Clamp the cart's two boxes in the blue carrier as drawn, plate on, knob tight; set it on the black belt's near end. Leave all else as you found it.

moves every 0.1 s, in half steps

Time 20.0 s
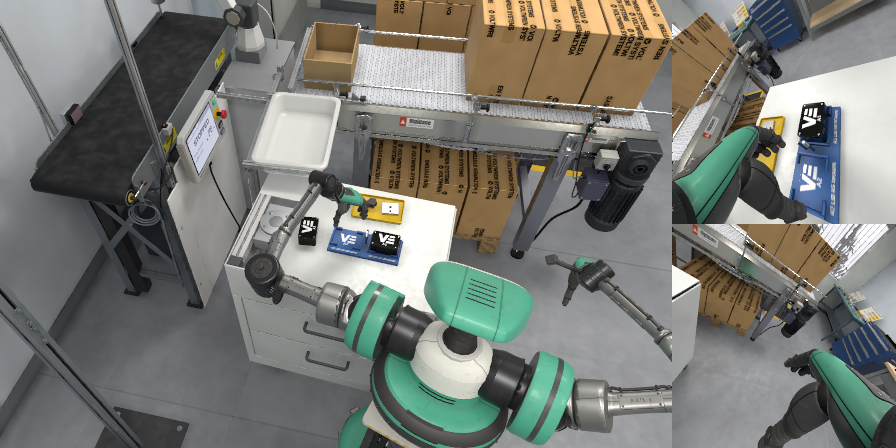C551 R663809444500600500548500588096t515488623i521606624m504606625r487607622l472604602e680748343 L512828519493600496413492452082t515502624i521405625m504404625r487404622l472404606e456793440

L470502506502434500500
L470498506502434498500
L470500508502434498500e491518469
L470500508502434498500e494518474
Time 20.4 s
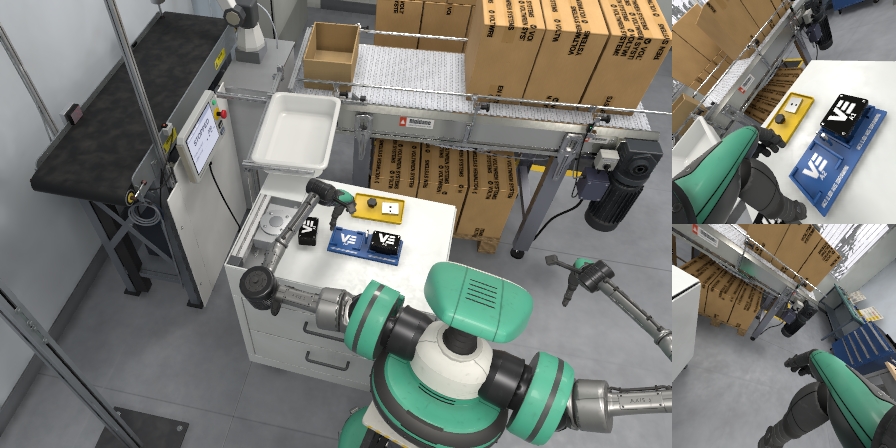C551 R663809444500600500548500588096t515488623i521606624m504606625r487607622l472604602e680748343 L507828520496600495440493420082t515502624i521405625m504404625r487404622l472404606e454796433

L470498506502434500500
L470498506502434500500
L468502505502434500500
L470498506502434500500
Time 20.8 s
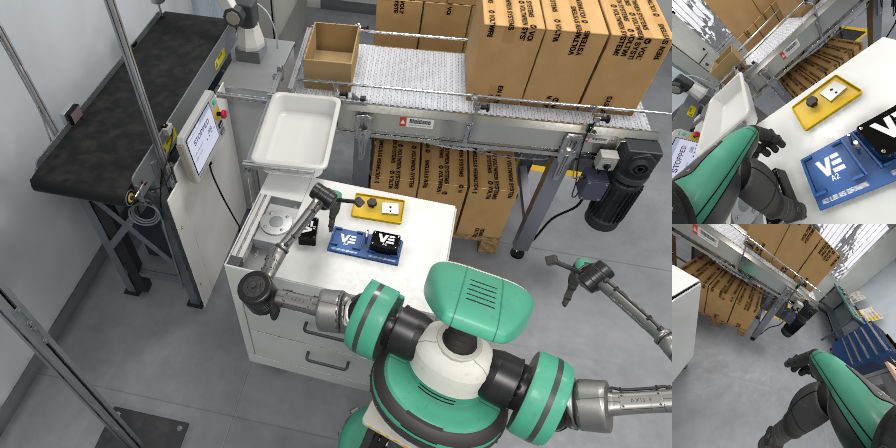C551 R663809444500600500548500588096t515488623i521606624m504606625r487607622l472604602e680747343 L500828522500600495490495401082t515502624i521405625m504404625r487404622l472404606e453797430

L472498506502434500500e502496509
L472498506502434500500e505498515
L470500506502434502500
L470498508502434502500
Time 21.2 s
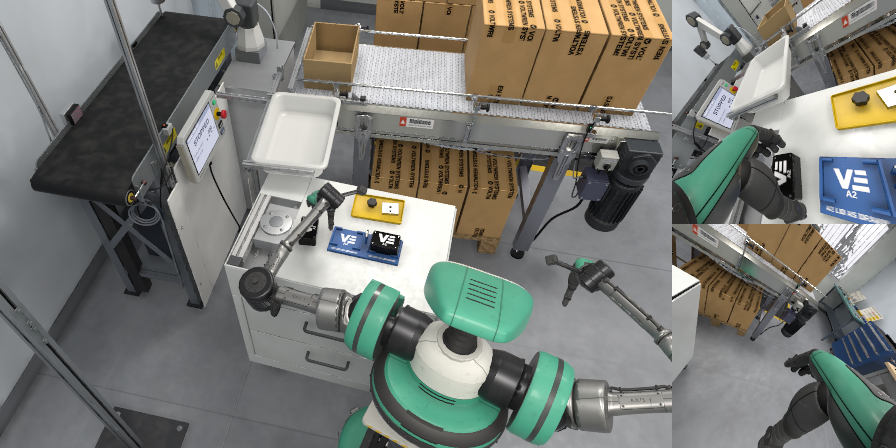C551 R663809444500600500548500588096t515488623i521606624m504606625r487607622l472604602e680748343 L493828523502600497537497407082t515502624i521405625m504404625r487404622l472404606e453796432

L470500508502434502500
L472498506502432502500
L472498506502432502500
L470498506502434502500
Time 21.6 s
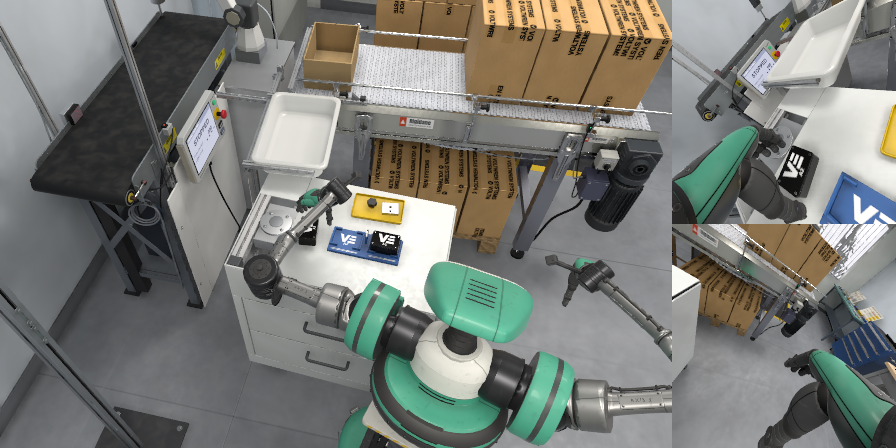C551 R663809444500600500548500588096t515488623i521606624m504606625r487607622l472604602e680748343 L487828524502600499577498436082t515502624i521405625m504404625r487404622l472404606e455792439

L470500506500434502500
L472500506500436502500
L474502506499440504500
L478510505499450504500
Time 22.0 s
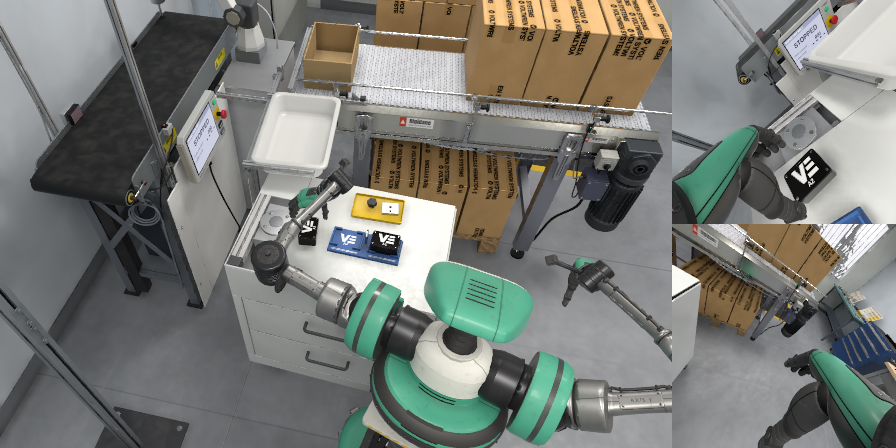C551 R663809444500600500548500588096t515488623i521606624m504606625r487607622l472604602e680748343 L481828526501600500597499476082t515502624i521405625m504404625r487404622l472404606e459788447

L483528502500462502500
L487542501502474502500
L494544501
L498534500500498500500
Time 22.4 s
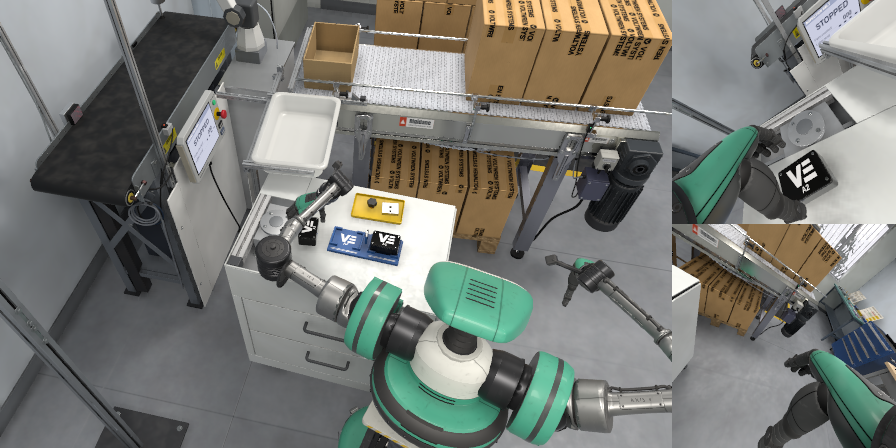C551 R663809444500600500548500588096t515488623i521606624m504606625r487607622l472604602e680748343 L479837526499600500600501491082t515502624i521405625m504404625r487404622l472404606e462787450

L500518500
hold
L500500500500500500500
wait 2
L500516500t500498500i500502500m500501500r500502500l500501501
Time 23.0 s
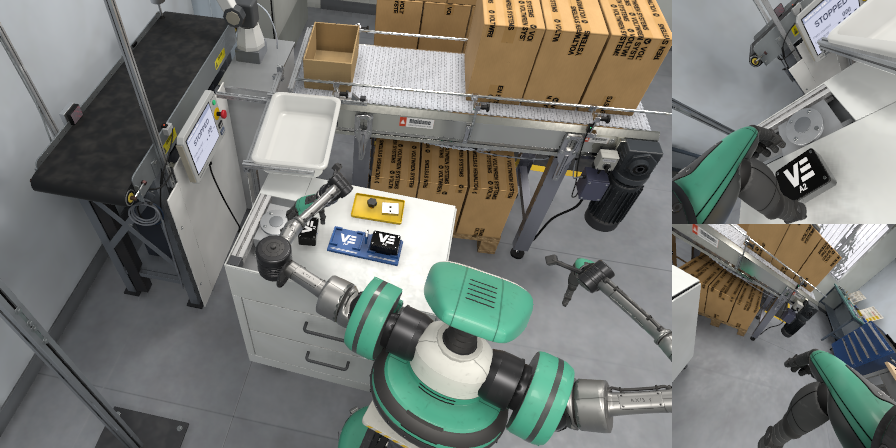C551 R663809444500600500548500588096t515488623i521606624m504606625r487607622l472604602e680748343 L479838526500600500600500491082t515502624i521405625m504404625r487404622l472404606e462787450

L502534502t500492501i500504501m500502500
L502546502t500498500i500502500m500501500
L500546502t500492500i500505500m500503500r500506500l500505502
L500540500t500498499m500505500r500504500
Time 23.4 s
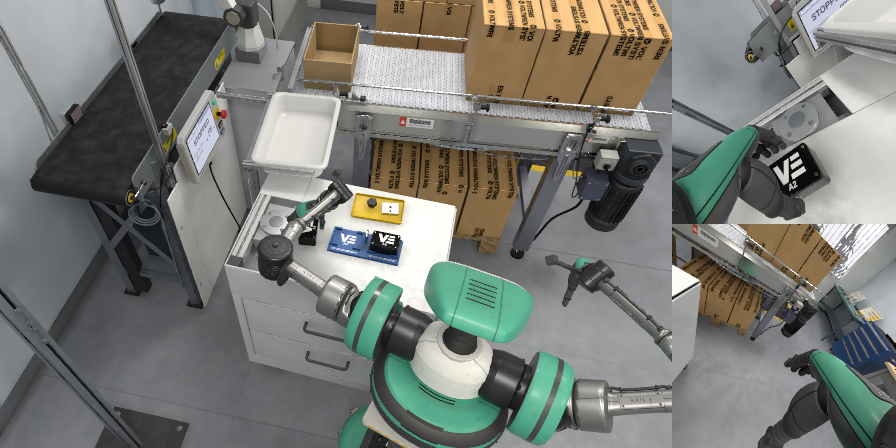C551 R663809444500600500548500588096t515488623i521606624m504606625r487607622l472604602e680748343 L479847527500600500600500491074t515497625i521409626m504406625r487407622l472407608e462787451

L500532498t500493500i500508500m500510500r500508500l500509501
L498520498t500496500i500510500m500512500r500510500l500505501
Lt500496500i500505500m500505500r500504500l500504500
Lt500497500i500504500m500505500r500505500l500503500
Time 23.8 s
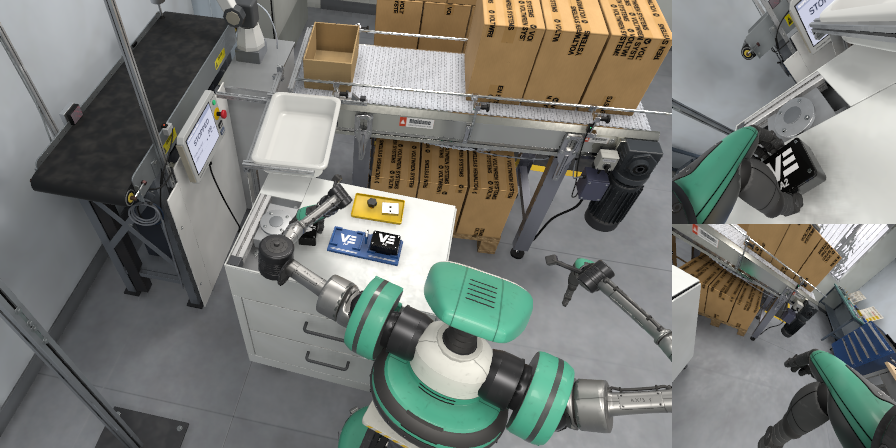C551 R663809444500600500548500588096t515488623i521606624m504606625r487607622l472604602e680748343 L479851527500600500600500491058t515491624i521418626m504417625r487417622l472415609e463788451

Lt500493500i500504500m500502500r500505500l500506500
Lt501478498i500512499m500506499
Lt502464492i499518497m500509498r500504499
Lm500508498r500505499
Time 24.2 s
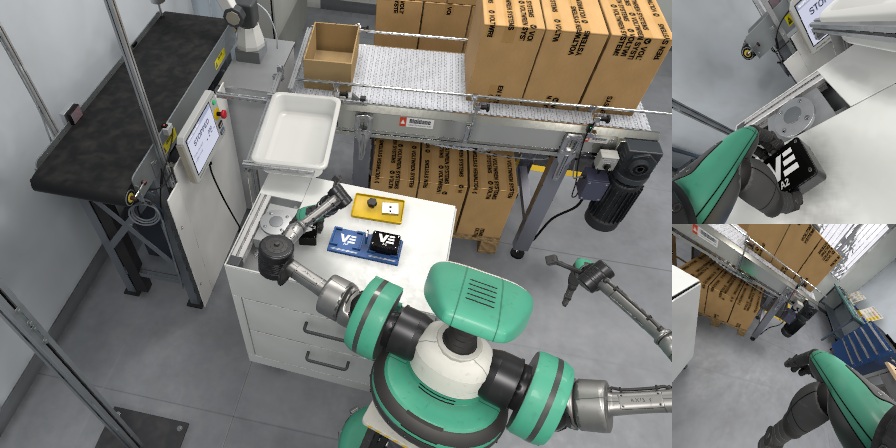C551 R663809444500600500548500588096t515488623i521606624m504606625r487607622l472604602e680748343 L479851527500600500600500491054t516488625i521419625m504419625r487419622l472420609e463788451

Lt501468493m500509498
Lt500474496i500516498r501504499
Lt499479497i500513499m500507499
L500494500t498486498i500509499m500505499r501502500l501500500
L500470500t498490499i500507500m500504500r500501500
